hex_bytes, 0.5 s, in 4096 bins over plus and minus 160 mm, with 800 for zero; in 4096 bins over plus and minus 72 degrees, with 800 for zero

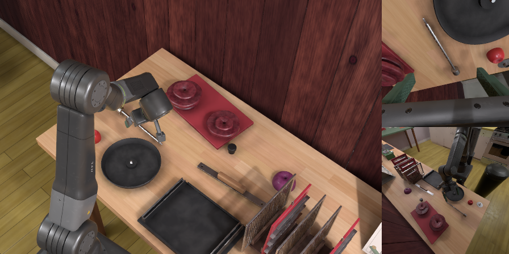R -150 1292 1041, -25 84 48, -89 0 -47, 110. Base. Camera 1420, 0 79 61, 100 0 0

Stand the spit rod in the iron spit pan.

668859C6B71273E6BEB3E800800800
